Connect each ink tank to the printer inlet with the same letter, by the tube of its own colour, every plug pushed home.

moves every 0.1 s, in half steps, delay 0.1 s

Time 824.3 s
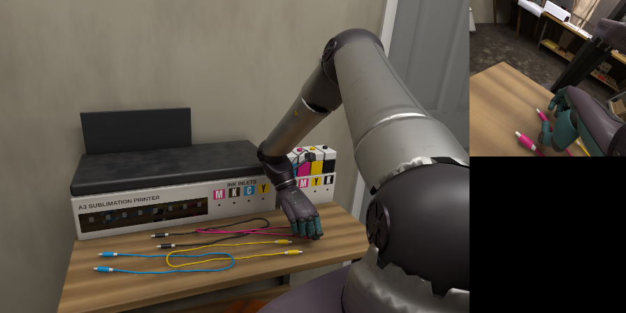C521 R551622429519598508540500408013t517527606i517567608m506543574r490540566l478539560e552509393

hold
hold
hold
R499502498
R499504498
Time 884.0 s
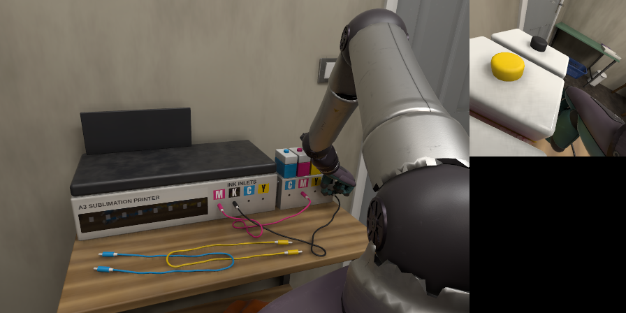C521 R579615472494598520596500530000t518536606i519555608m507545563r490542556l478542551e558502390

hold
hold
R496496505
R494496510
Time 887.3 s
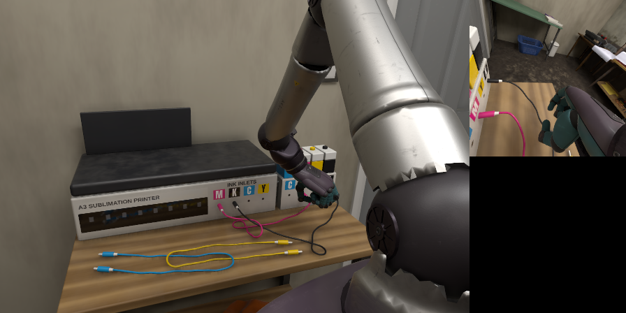C521 R556605436507598520594500467011t517529606i518565608m506544574r490540566l478539559e541486380

R434504413498548501500
R433508411498548501500
R433514411498546501500
R440532419500540500500
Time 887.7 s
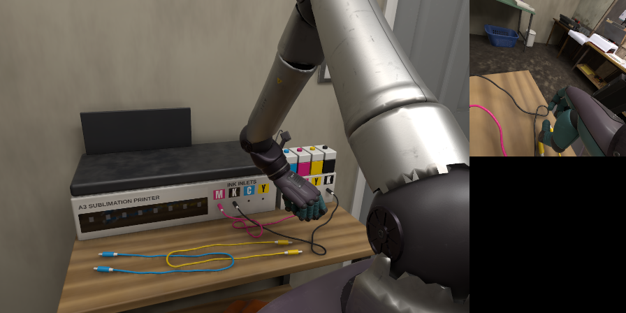C521 R545605422512598517581500442011t517529606i518565608m506544574r490540566l478539559e536485379

R451550429498532501500
R466556448
R480548470
R491530484500502500500
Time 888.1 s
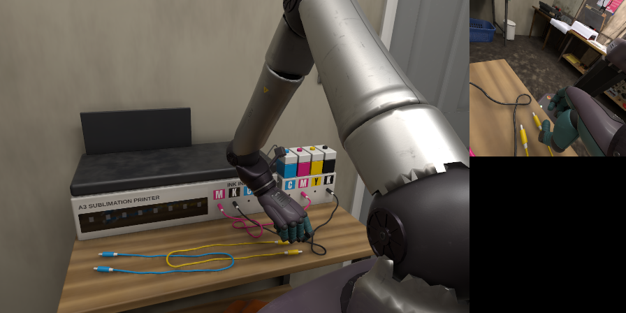C521 R537613411515598514570500429011t517529606i518565608m506544574r490540566l478539559e532489381

hold
hold
R502500499
hold
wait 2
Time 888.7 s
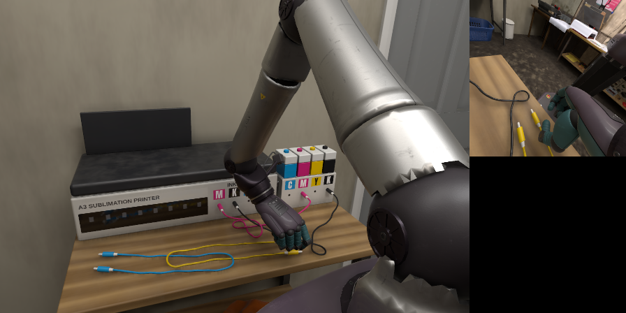C521 R536616410515598515570500429011t517529606i518565608m506544574r490540566l478539559e531491382

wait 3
R502500499
hold
hold
R510514506500502500500t500497500i499503499
R516528512500504500500
R518540515498506501500t500497500
R516542512
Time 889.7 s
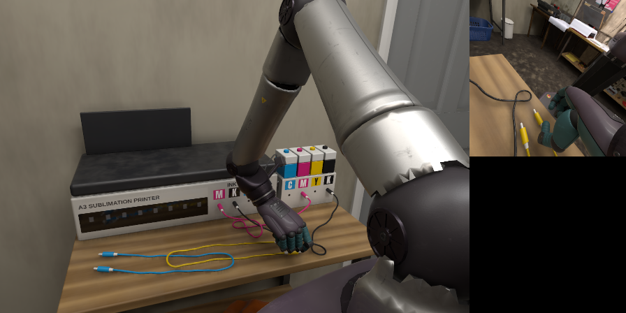C521 R538619411516598514569499428014t517526606i517568607m506544574r490540566l478539559e531493383

R508538507501502502500
R505532502t500505500i500495500
R502522499e491516508
R502512499e490510503
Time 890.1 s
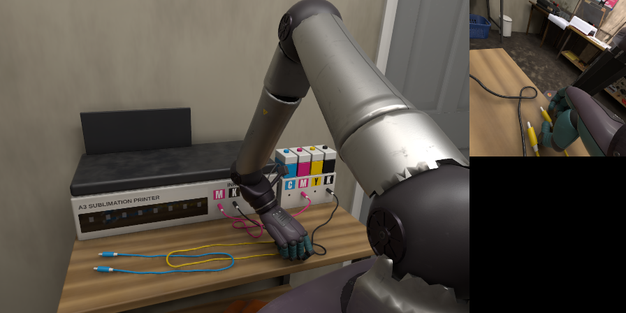C521 R539625412515598514568500427012t517528606i517566607m506544574r490540566l478539559e532499387

Ri500495500
Rt500501500
Rt500502500i500495500
Rt500503500i500495500
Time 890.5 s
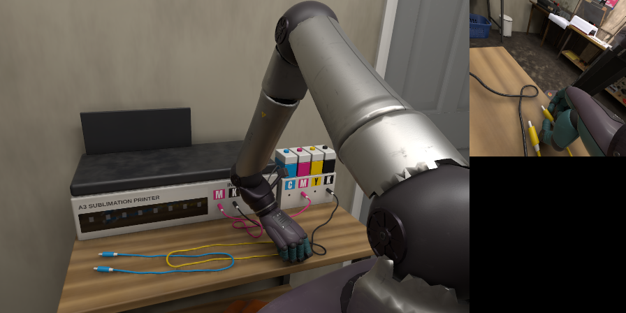C521 R539626412515598514568500427007t517531606i518561608m507544574r490540566l478539559e531500387

Rt501500500i500499500
Rt501505498i501495497m500500499r500500499l501500499
Rt501512494i502489493m500500497r500500497l501500497
Rt501517491i503485491
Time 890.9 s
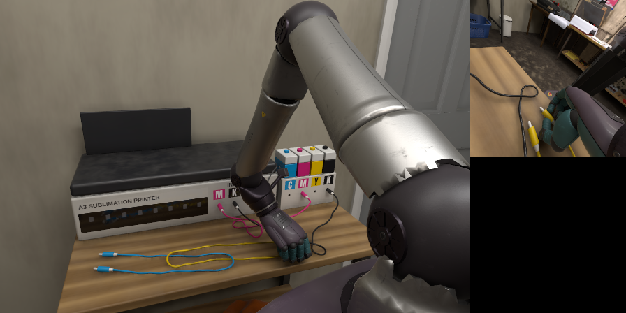C521 R539627412515598514568500427002t518533606i519557607m507544574r490540565l479539559e531500387

Rt501514493m500500497r500500497l501500497
Rt502515493i503486492m500500497r500500497l501501498
Rm500500497l501501498
Ri503485491m500500497r500500497l500500498
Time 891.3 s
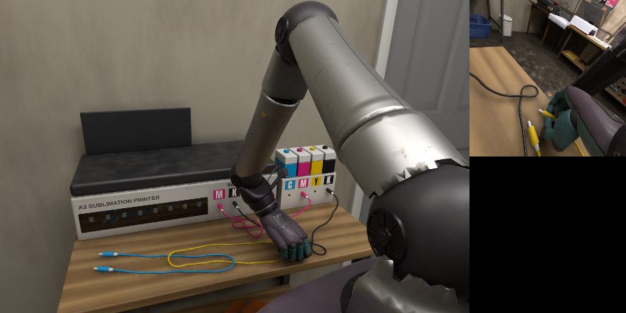C521 R539627412515598514568500427000t517536605i519556607m507544569r490540561l479540555e531500387

Rm500500497l500500498
Rm500500497r500501497l500500498
R500486500
R500464500m500500497r500501498l500501498
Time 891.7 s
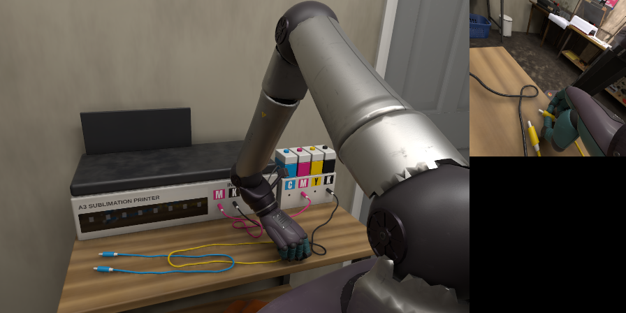C521 R539626412515598514568500427000t517536605i519556607m507544566r490541558l479540553e531500387

R500434504500494500500
R498408513500486500500
R495412524498472501500t503514492m500501499r500501499l500501499
R492436534498462501500
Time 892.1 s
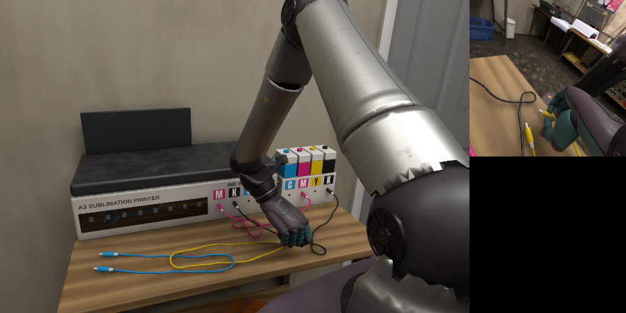C521 R539615414514598515571500430000t517536605i519556607m507544563r490541557l478541551e532493384

R490468540498454501500
R488486544500452500500r499501499
R489492545500452500500
R489494545500452500500
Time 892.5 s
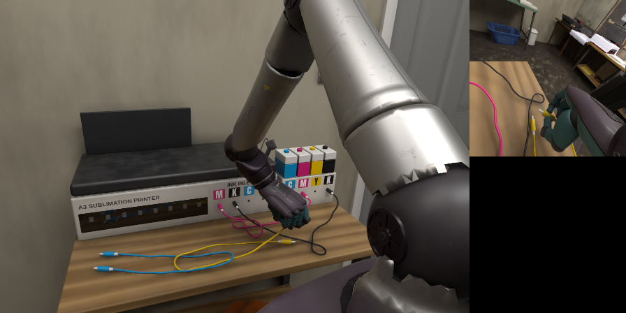C521 R537610421510598517587500451000t517536605i519556607m507545563r490542556l478542551e532488380

R491494544500452500500
R489494545498450501500
R489494545498450501500e493494495
R489494545498450501500
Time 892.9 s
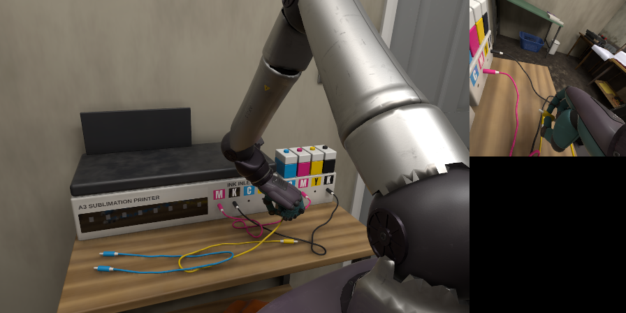C521 R534609429504598518597500477000t517536605i519556607m507545563r490543556l478542550e532487379

R489494545500452500500
R489492545500452500500
R489494545500452500500
R489498545500454500500
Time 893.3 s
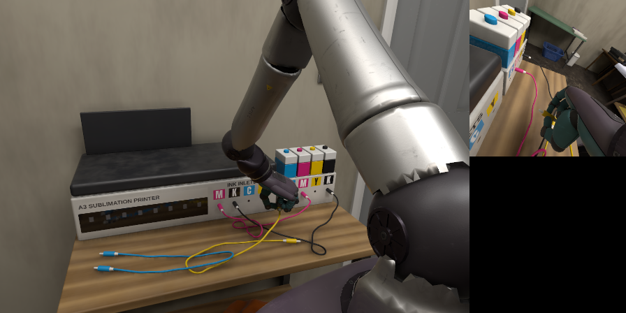C521 R532608437499598517600500506000t517536605i519556607m507545563r490543556l478542550e531486379

R490510547500460500500
R487526551500470500500
R488538548501480502500
R488542539
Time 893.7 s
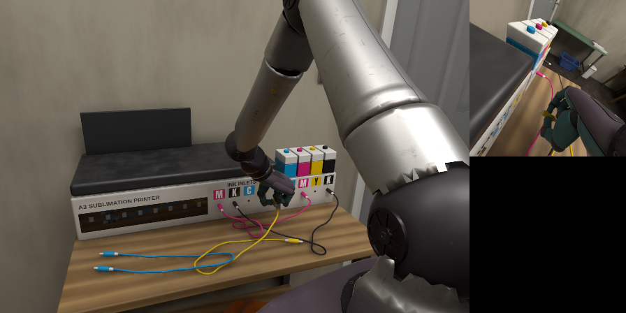C521 R530610445496599516596500528000t517536605i519556607m507545563r490543556l478542550e532488380

R492532526
R496518514
hold
R502500499
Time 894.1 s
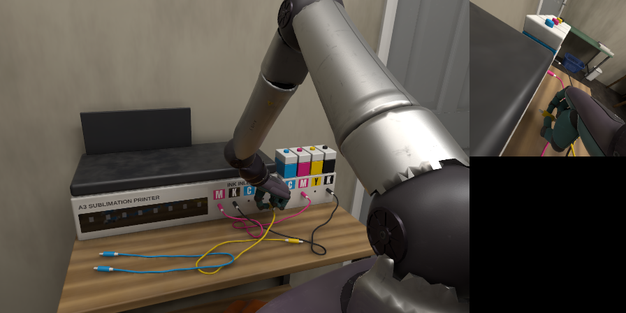C521 R528616450495599516595500530000t517536605i519556607m507545563r490543556l478542550e531494384

hold
hold
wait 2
R498498508499496498500
R494498517499490498500
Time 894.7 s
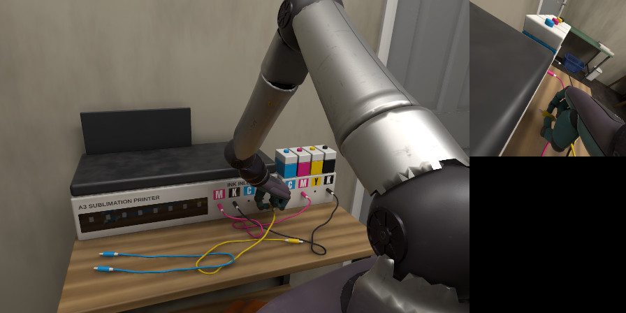C521 R528616450495598516595500530000t517536605i519556607m507545563r490543556l478542550e531494384

R491498524499488498500
R491498524500488500500
R492498523500492500500
R494498522
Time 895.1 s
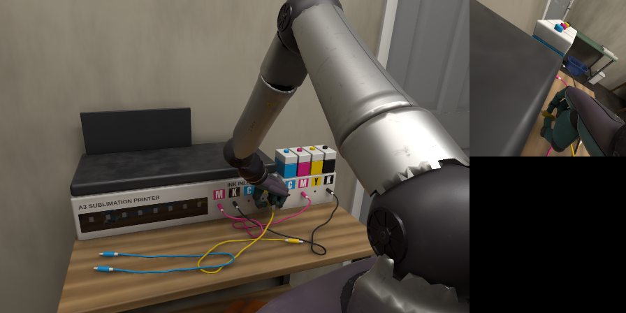C521 R527616453495599515593500536000t517536605i519556607m507545563r490543556l478542550e531495385

R495500519
R495498516
R497498511
hold
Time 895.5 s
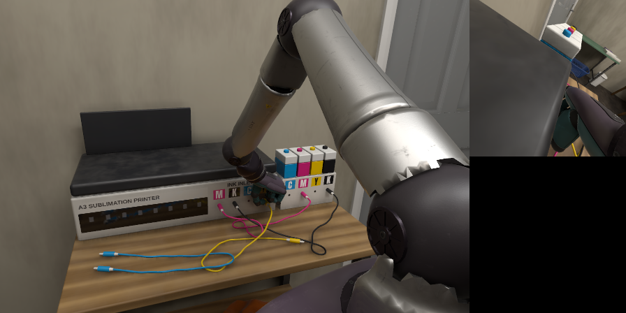C521 R526616456494599515593499537000t517536605i519556607m507545563r490543556l478542550e531497386

Rt504514493i503485490
hold
hold
R495498507
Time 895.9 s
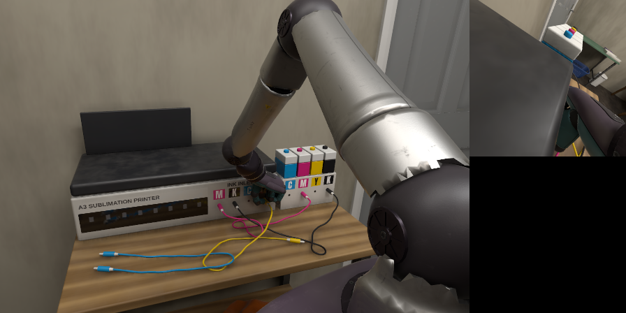C521 R526615457495599515593499537000t517536605i519556607m507545563r490543556l478542550e531498386

R493498511500504500500
R491498517
R488496519501506502500
R487496521501506502500
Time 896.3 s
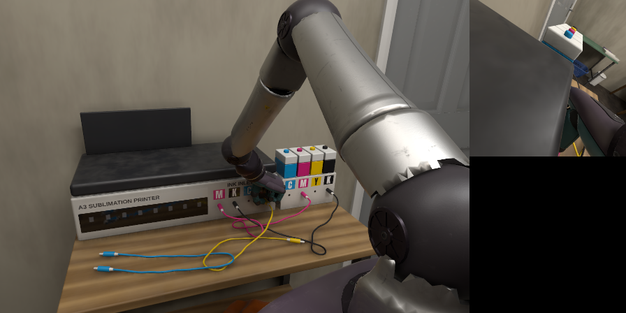C521 R526616457495599515593499536000t516536605i519556607m507545563r490543556l478542550e531499387

R486496524t505514492
hold
hold
hold
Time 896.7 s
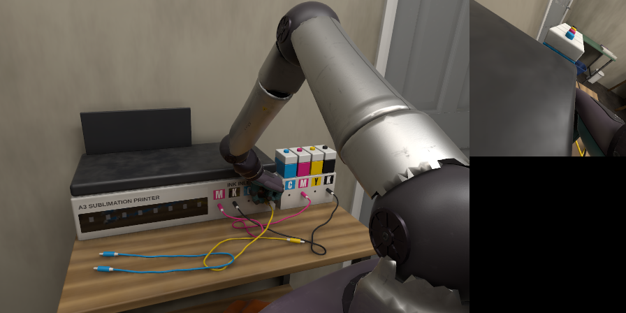C521 R525616459495599515595499533000t514537604i519556607m507545563r490543556l478542550e531500388

R489496513501502502500
R487496514500504500500
R487496514500506500500
R485496513500506500500
R485496513501506502500
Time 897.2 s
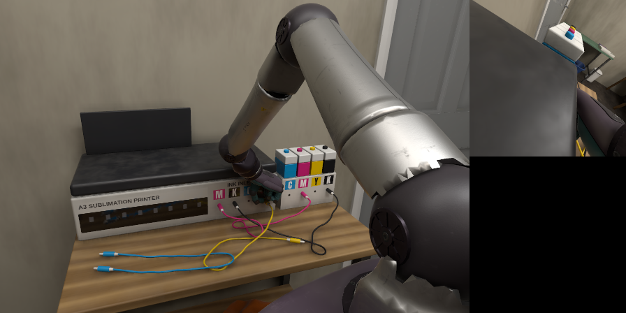C521 R525616459496599515595499530000t513537604i519557607m507545563r490543556l478542550e531501388

R485496513501506502500
R487496510501506502500
R485496511500506500500
hold
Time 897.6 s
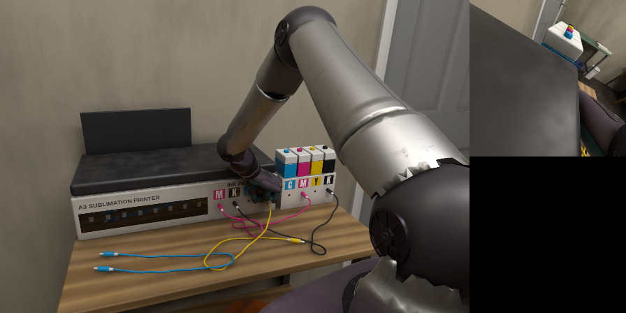C521 R525616459496599517597500526000t515537604i519557607m507545563r490543556l478542550e530501388

hold
hold
R496496500t504511495i502488493
R503498494499500498500t501504498i500495498
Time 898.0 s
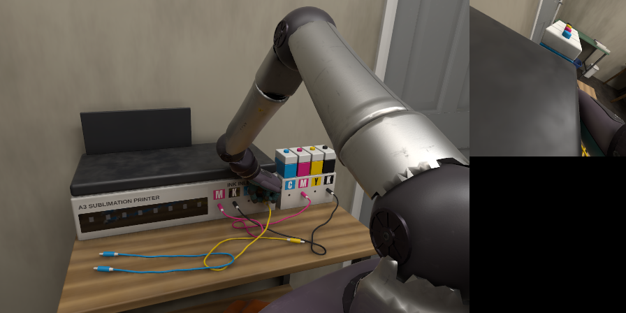C521 R525616459496598517597500524000t515537604i519557607m507545563r490543556l478542550e530502388

R504498491t500499500i500501500
Rt500497501i500503500
Rt500496500i500504500
R503496494
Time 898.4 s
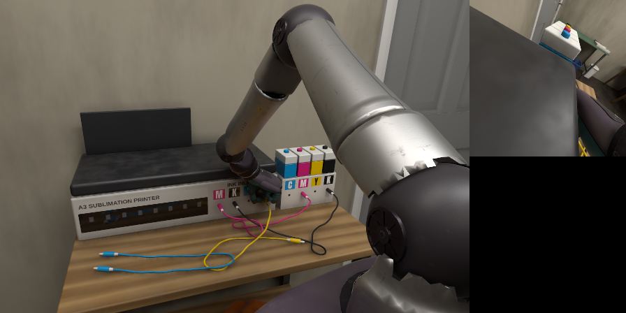C521 R525615459496598517597499524003t515535605i518560608m507545563r490543556l478542550e530501388

R505484493t500499500
R506466487500502500500t501498501i500503500m500499504r500498502l500499501
R510446473501506502500t502497501m500498507r500498506l501498505
R513434463500514500500t502497501i499503500m500498507r500499505l500499504e506448469
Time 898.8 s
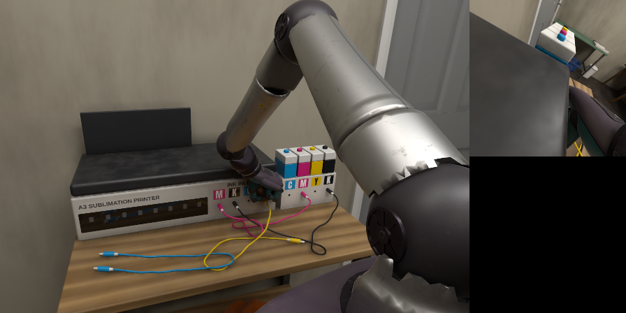C521 R525612457497598517597499524007t515532605i518563608m507544565r490541557l478541551e530499387

R515448462500526500500t502498501m500500506r500500503l500500504
R511470466500538500500m500501505r500500505l500499504
R509492472500546500500l501499504
R508498474500548500500r500499503l501499503
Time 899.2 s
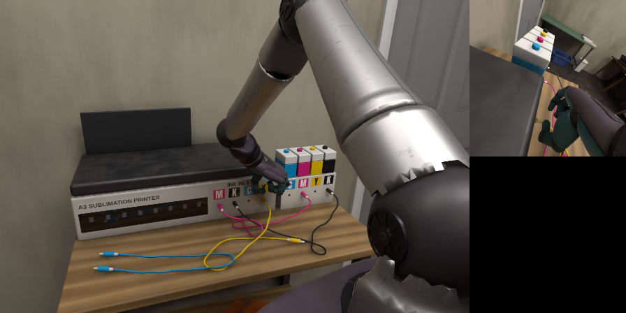C521 R528605452499598518600499508010t517529606i517565608m507543573r490540563l478539557e531492383

R508500474500548500500r500500502
R510500473500548500500
R509500476500548500500
R511500475500550500500
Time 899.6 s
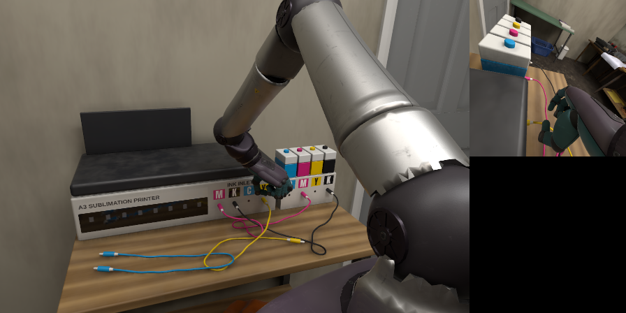C521 R529605447504598518598499480011t517529606i517565608m507544574r490540566l479539559e530494384

R509500476500550500500
R509500476502550499500
R509500476502548499500
R510500473500548500500
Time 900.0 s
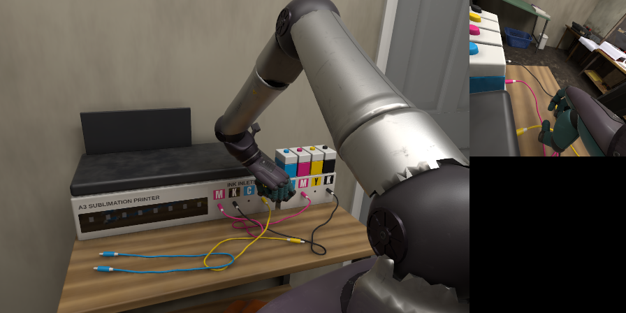C521 R531605444509598517588500453011t517529606i517565608m507544574r490540566l479539559e531497386

R509500476500548500500
R508500474500548500500
R509502476500548500500e530522517
R509500476500548500500e548524519
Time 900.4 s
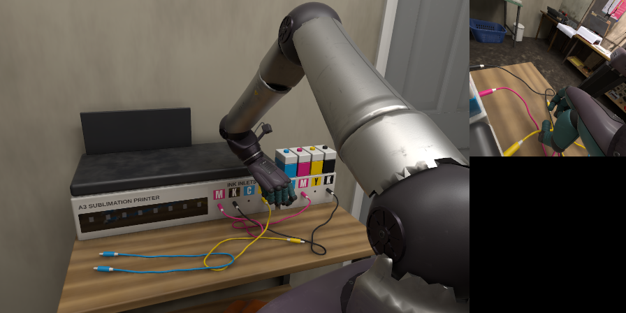C521 R532605439514598514571499430011t517529606i517565608m507544574r490540566l479539559e532500388

R509500476500550500500e555524519
R509500476500550500500e554524518
R509500476500550500500e552522514
R510500478500548500500e555522512
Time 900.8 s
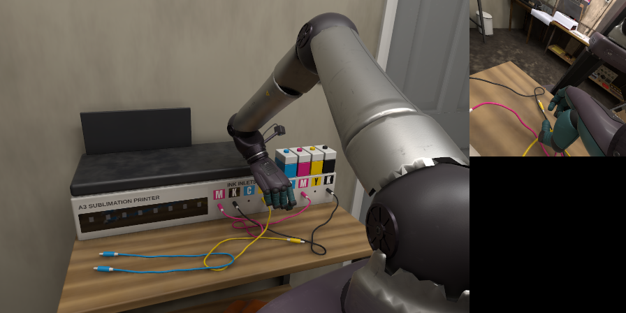C521 R534605436517598509548500412011t517529606i517565608m507544574r490540566l479539559e540503391

R509500476500548500500e554520511
R509500476500548500500e558520509
R509502476500548500500e559518506
R511508475500548500500e562522504
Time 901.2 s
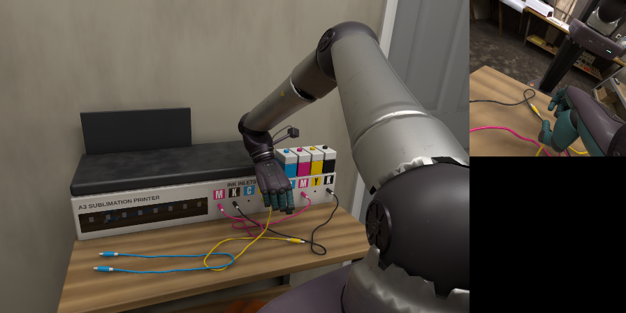C521 R535606432520598504522500402011t517529606i517565608m507544574r490540566l479539559e550506392

R513528470500542500500e560528505
R515548466500534500500e561540507
R513554470500520500500e545538507
R509550476500510500500
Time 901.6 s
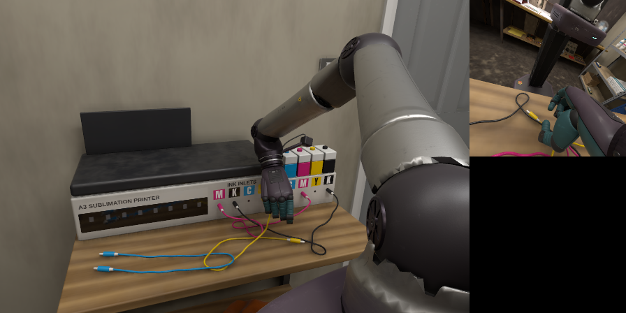C521 R537611427520598499498500400011t517529606i517565608m507544574r490540566l479539559e560510393

R504530486
hold
R501502497
hold
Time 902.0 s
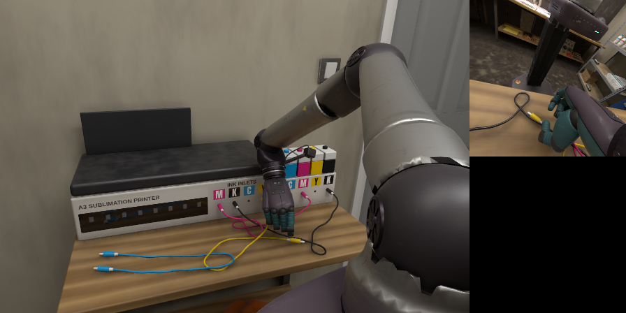C521 R538616425521598499496500400011t517529606i517565608m507544574r490540566l479539559e563514394

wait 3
R509512495500506500500
R517526493500514500500e524524502
R521540493500516500500e536538503
R519542494502516499500e532542505
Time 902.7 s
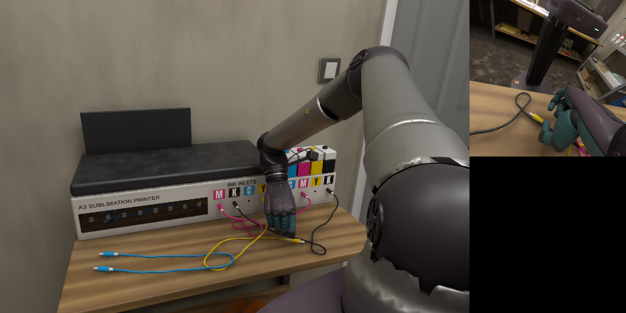C521 R540619424521598498491499400011t517529606i517565608m507544574r490540566l479539559e565516394

R513540495
R504534495t500505500i500495500
R501522497
R501512497500500500500i500495500
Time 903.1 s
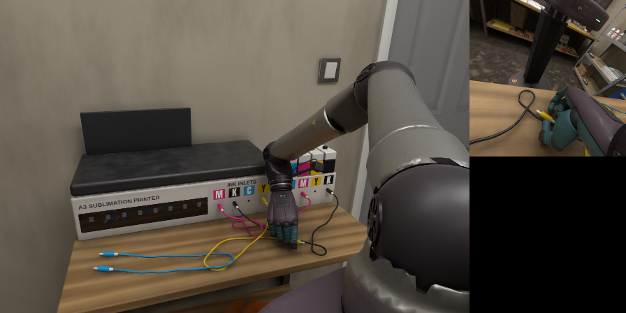C521 R542625423521598497486500401007t517531606i518563608m507544574r490540566l479539559e569522395

Ri500495500
Ri501495500
Rt500497501i500497500
Rt501503498i501495497r500500499
